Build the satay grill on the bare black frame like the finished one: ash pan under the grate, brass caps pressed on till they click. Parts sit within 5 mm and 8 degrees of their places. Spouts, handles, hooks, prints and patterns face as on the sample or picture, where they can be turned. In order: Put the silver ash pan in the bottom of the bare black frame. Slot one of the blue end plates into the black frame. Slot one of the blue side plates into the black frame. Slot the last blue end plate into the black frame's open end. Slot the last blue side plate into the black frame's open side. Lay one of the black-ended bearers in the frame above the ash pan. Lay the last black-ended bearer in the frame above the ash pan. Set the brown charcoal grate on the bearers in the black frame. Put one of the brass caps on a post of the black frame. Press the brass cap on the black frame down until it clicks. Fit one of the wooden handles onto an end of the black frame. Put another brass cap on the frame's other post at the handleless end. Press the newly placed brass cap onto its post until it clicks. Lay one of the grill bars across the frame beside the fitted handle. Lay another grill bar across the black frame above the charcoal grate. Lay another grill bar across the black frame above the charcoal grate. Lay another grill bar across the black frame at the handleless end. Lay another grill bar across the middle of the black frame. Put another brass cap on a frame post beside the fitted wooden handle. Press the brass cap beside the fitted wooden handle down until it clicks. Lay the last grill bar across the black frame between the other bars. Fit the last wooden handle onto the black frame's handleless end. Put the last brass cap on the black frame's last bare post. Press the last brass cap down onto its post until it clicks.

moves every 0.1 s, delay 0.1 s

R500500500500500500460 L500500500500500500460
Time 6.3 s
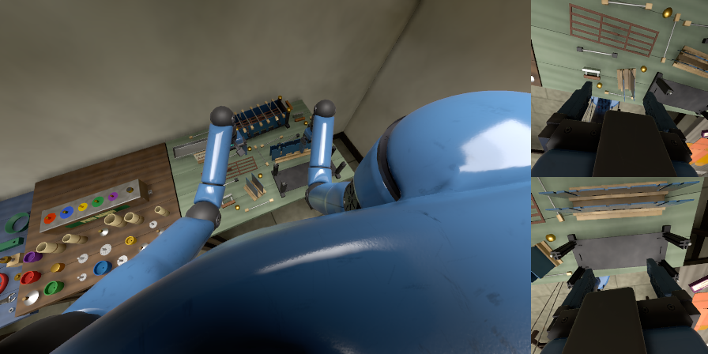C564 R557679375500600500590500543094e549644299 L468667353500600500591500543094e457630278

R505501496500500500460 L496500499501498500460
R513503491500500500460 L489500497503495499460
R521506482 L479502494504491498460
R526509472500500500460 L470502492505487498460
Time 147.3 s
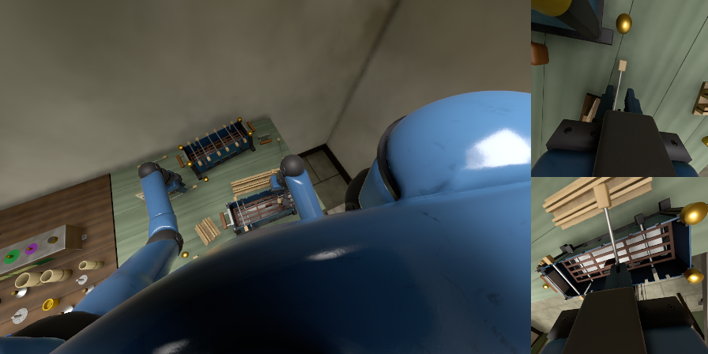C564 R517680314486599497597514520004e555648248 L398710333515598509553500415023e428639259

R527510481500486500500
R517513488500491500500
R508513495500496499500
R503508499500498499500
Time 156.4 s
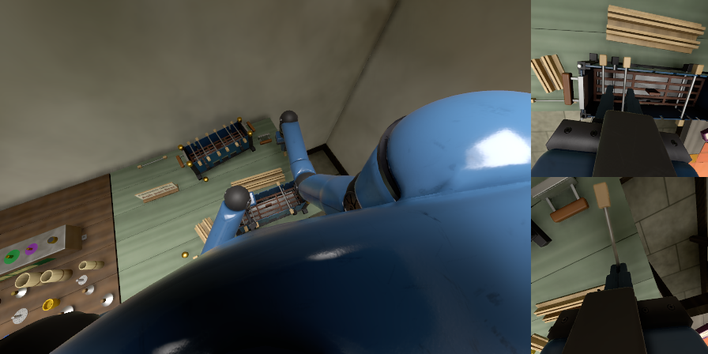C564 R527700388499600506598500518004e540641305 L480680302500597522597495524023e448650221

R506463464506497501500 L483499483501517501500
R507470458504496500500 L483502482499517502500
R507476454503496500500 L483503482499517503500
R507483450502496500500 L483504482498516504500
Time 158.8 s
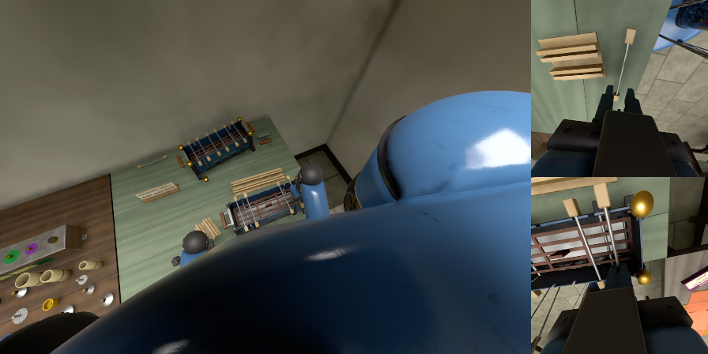C564 R539687312500600501593500538004e551644235 L438708258484598493540500409023e450642183

hold
hold
hold
R500503500499500500500
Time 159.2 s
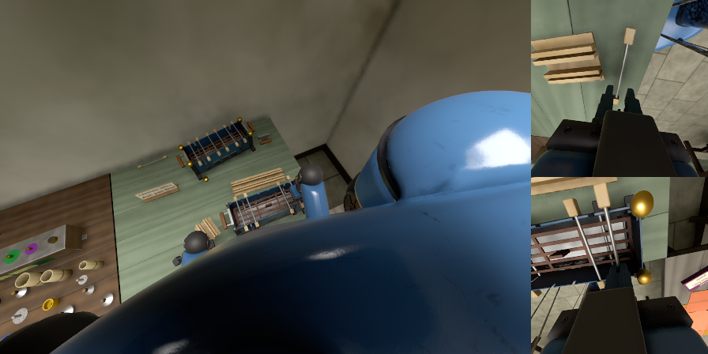C564 R539687312500600501593500538004e551644235 L437710258484598493540500408023e450642183

R500506499
R500506499
R500506500 L500501500
R500506500 L500506500
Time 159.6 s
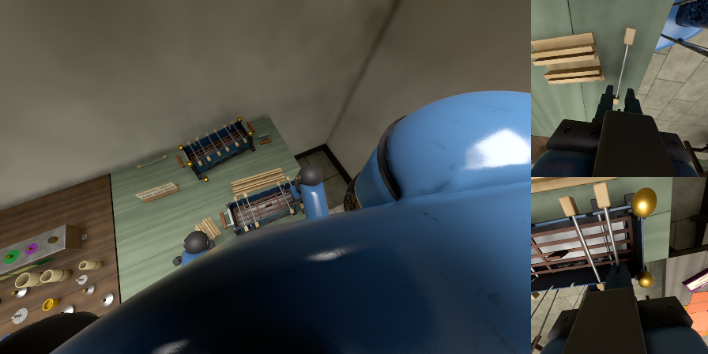C564 R539689312500600500593500538004e551644234 L437710258484598493540500408023e450642183

R501505500 L499512500
R501505500 L498517500
R500505500500499500500 L499518500
R500504500 L500515500
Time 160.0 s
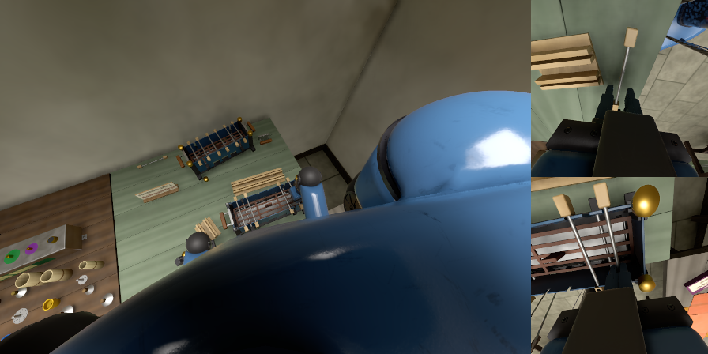C564 R539692312500600500592500538004e551644234 L437716258484598493540500408023e451642184

R500503500500499500500 L500510500
R501502500 L500505500
hold
R501500500500499499500
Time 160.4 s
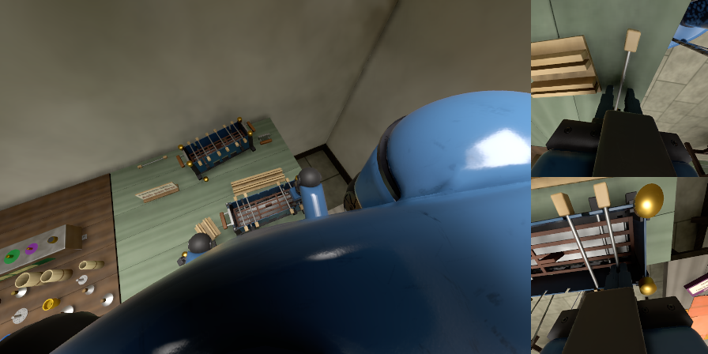C564 R539693312500600500592500539004e551644234 L437720258484598493540500408023e451642185

R501500500500499499510 L500499500500500501477
hold
L500500500500500500500
R500500500
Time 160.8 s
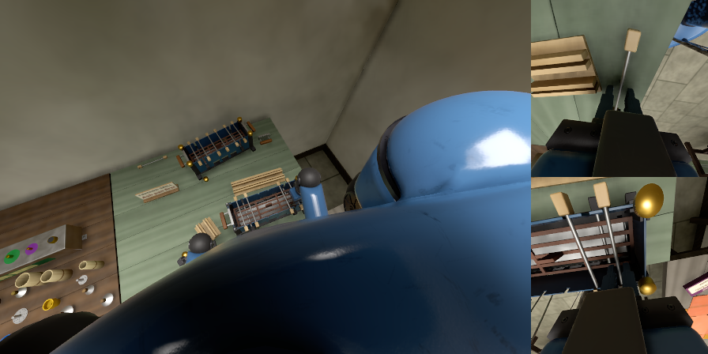C564 R539693312501600500592500540014e552643234 L437720258483598493540500408023e450642185

hold
hold
hold
hold
hold
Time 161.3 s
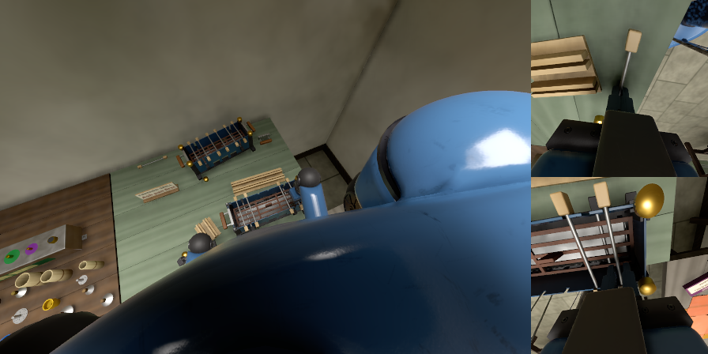C564 R539693312501600500592500540014e552644234 L437720258484598493540500408004e451642185

hold
R500490500 L501488500
R500478501500500500523 L501475501501500500500
R500468506501498501500 L502462502502499500500
R499465512503495502500 L504453504504497501500
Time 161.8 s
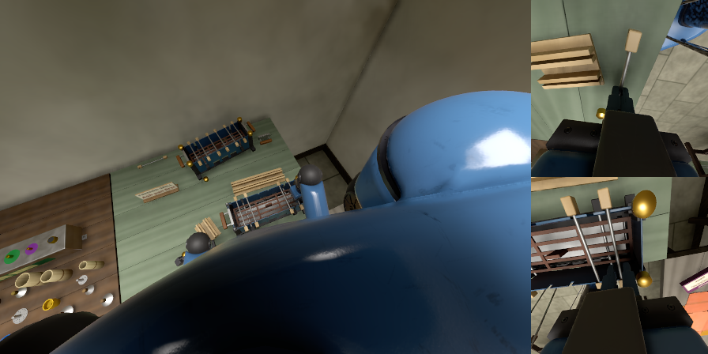C564 R539686312500600500591500540015e551644235 L437713259484598494540501408004e450642184

R498475524506492503500 L508450509507495501500
R498487533508488504500 L512452514509493500500
R498494537509487505500 L516457517511490499500
R497497538509487506500 L518464519512488497500
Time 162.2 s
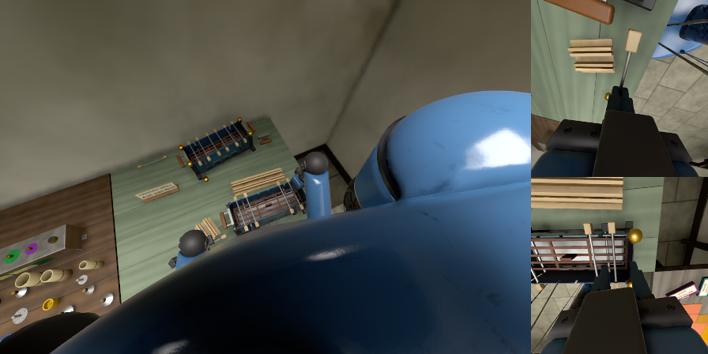C564 R538677324494599509585500553037e549647243 L441691263483598504548512413004e447641181

R497498537509486507500 L520471520510487495500
R497498536508486507500 L522477520508486494500
R497498536508487507500 L523483521507485493500
R496498537508487508500 L523487521505485492500
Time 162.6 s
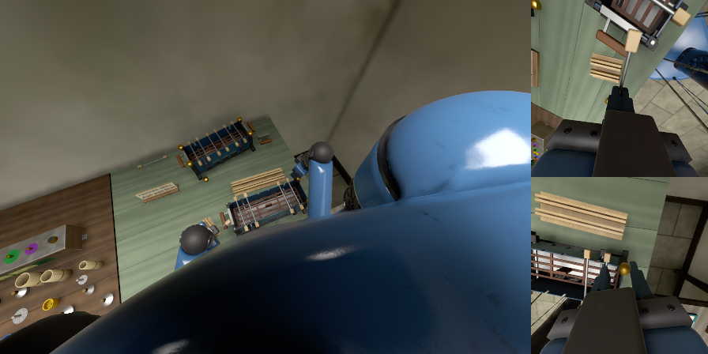C564 R537676341481596519571500570037e546649254 L450679272488598516566520428004e442643186

R496498536507487508500 L523489521503485491500
R497499535507487508500 L524492521502485491500
R497499531506488508500 L524495520501485491500
R497498526505490507500 L524496520500485491500
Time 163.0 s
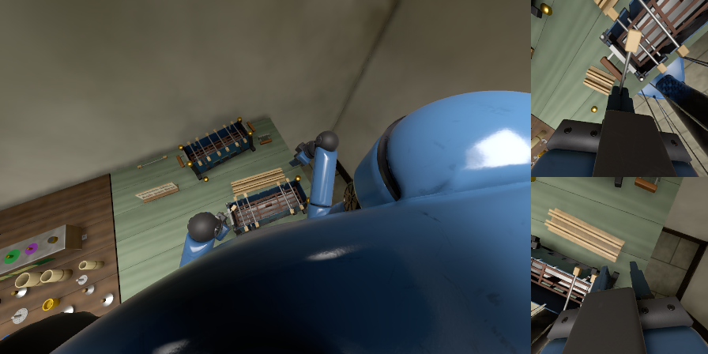C564 R535676356465591524556500583037e546650266 L461675281496598519583513446004e442647198

R498498518503493505500 L524498520498485492500
R499499511502496503500 L524499520498485492500
R499500505501498502500 L524501520498485492500
L524502520498485492500
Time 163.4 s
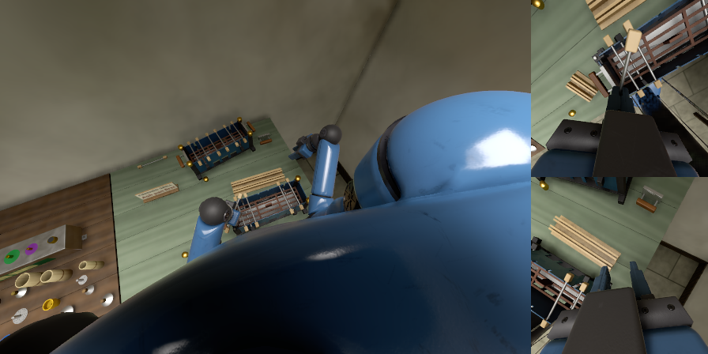C564 R534675363456587523547500588037e547650275 L471674290505599516594501467004e445649210

R500499500 L524502520498485493500
L524503521498485493500
L524504521497485493500
L524503521497484493500
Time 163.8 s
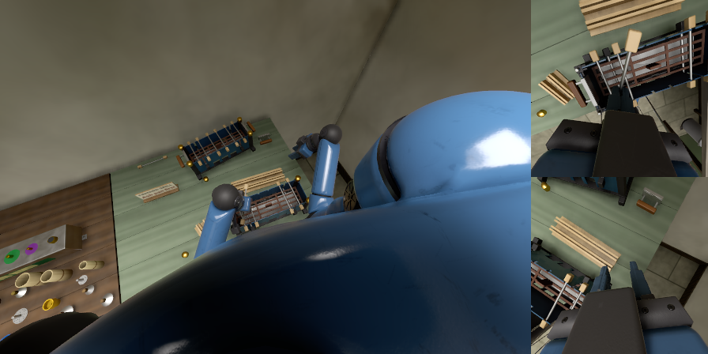C564 R534675364456587523547500588037e548650275 L482676300512598514599490490004e449650222

L525503521497484493500
L524504521497484494500
L524503520496484495500
L524503520495484495500
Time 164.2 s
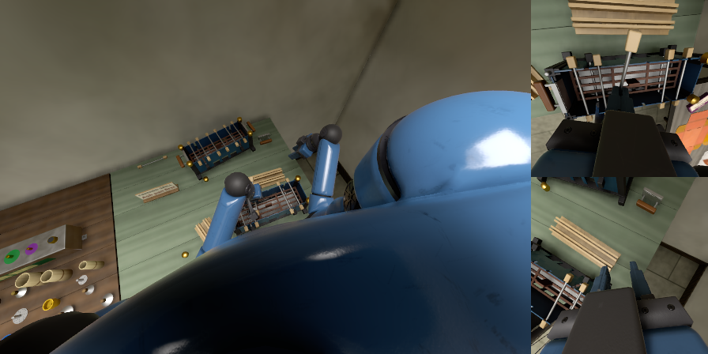C564 R534675364456587523547500588037e547650275 L493678309517598513597481516004e453649232

L524504520494484496500
L523504520493484497500
L522504519492484498500
L521504518491485500500
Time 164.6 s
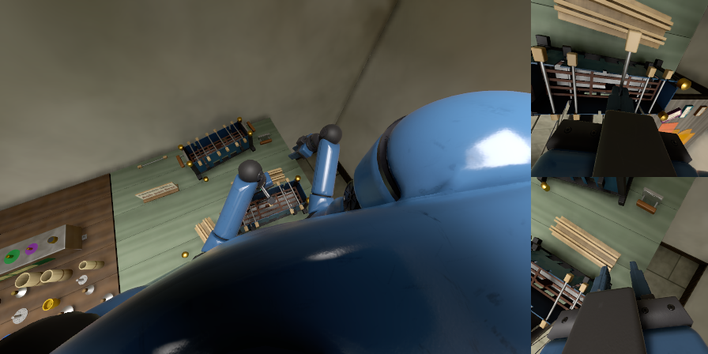C564 R534675364456587523547500588037e547650275 L503680318520598507589479541004e459647243

L519504516490486502500
L517503514490487503500
L515503512490490504500
L512503510491493504500
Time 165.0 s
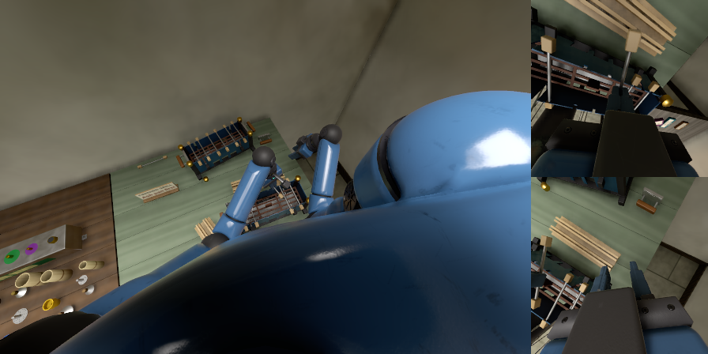C564 R534675364456587523547500588037e547650275 L512682325516599495578490562004e466641256

L508503506493495504500
L504502503496496503500
L501501501498498501500
hold
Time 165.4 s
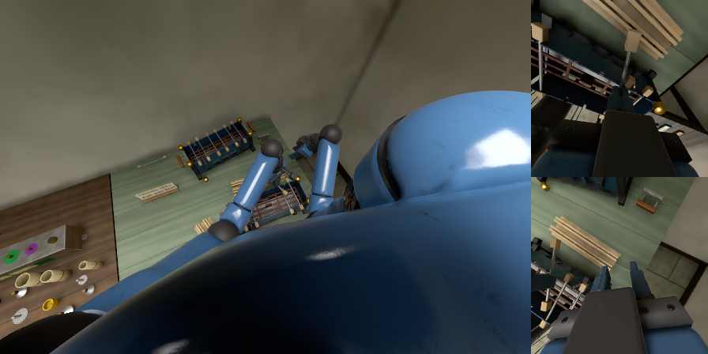C564 R534675363456587523547500588037e547650275 L515683327511598487574500568004e471636264

L500499500
hold
L500500500 B500501499
B500507491
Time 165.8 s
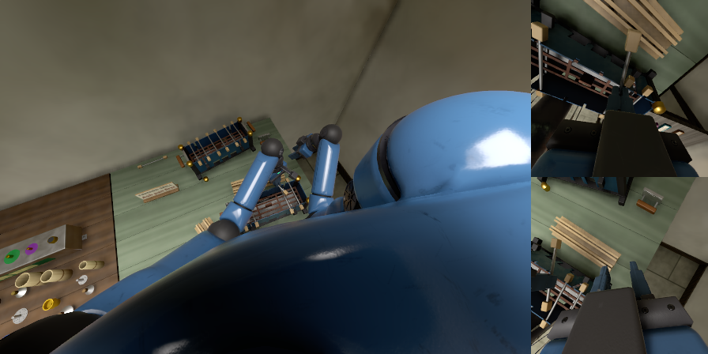C564 R534675364456587523547500588037e548650275 L515683328512598487574500568004e471635265

B500518476
B500531459
B500541446
B501548438
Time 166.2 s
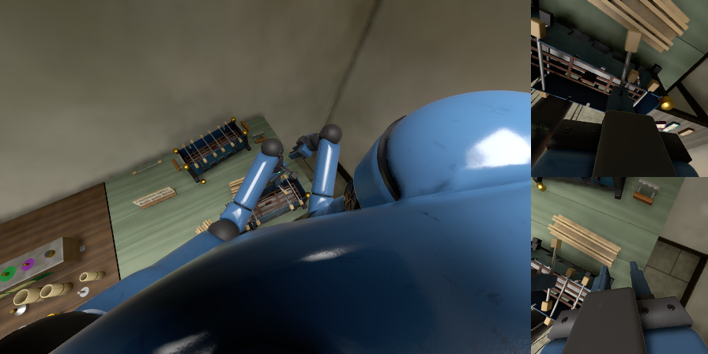C564 R534676363455586523547501588037e547650276 L514683327511598486574501567004e471635264

B501550435
B501547437
B501540445
B502531456
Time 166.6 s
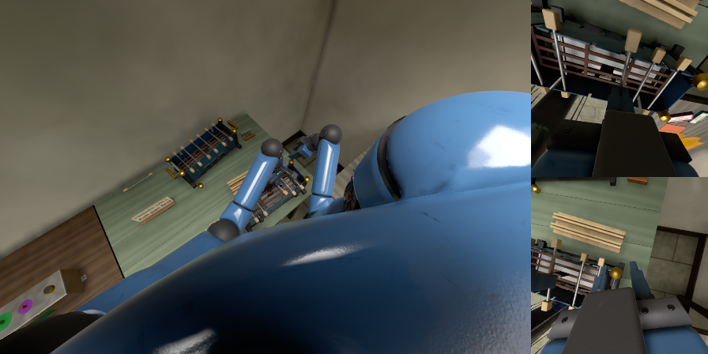C564 R535675364456587524547500588037e550650279 L515683328512598487574500567004e474636267

B501520471
hold
hold
hold
